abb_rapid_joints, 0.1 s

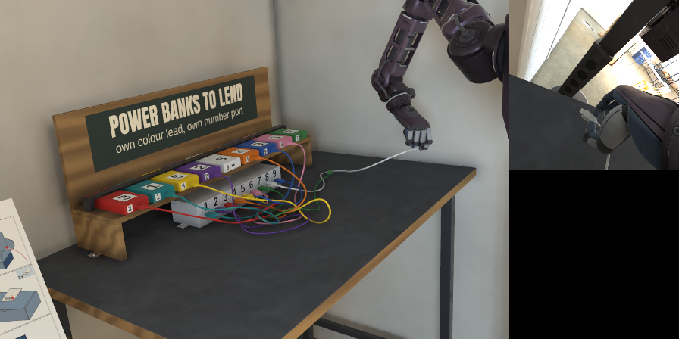R joints 43 134 -120 105 -31 61 12, -53 -434 932, 0 0 -100, 3 100 0, 3, tips 15 28 90, 15 48 92, 5 38 52, -9 35 48, -18 35 43. Torso joints 692. Base. Camera 978 532 1322, -47 -83 -29, -85 51 -9
MoveAbsJ [43.3,134.3,-120.3,104.7,-31.4,61.2,12.3], vmax, fine, tool0;
g_MoveTo 2.9;
Set_thumb [14.5,27.7,90.4];
Set_index [15.4,48.0,91.8];
Set_middle [5.3,38.3,52.4];
Set_ring [-8.7,35.2,47.6];
Set_little [-18.1,34.7,43.1];
Set_torso [692.3];
Set_base [0.0,0.0,0.0];

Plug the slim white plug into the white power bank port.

MoveAbsJ [40.6,133.9,-117.3,106.2,-36.3,61.8,8.8], vmax, fine, tool0;
g_MoveTo 0.1;
Set_thumb [15.8,37.8,85.8];
Set_index [17.2,38.1,86.2];
Set_middle [5.3,37.9,52.8];
Set_ring [-8.8,35.3,47.3];
Set_little [-17.8,34.7,43.2];
Set_base [0.2,0.0,0.0];
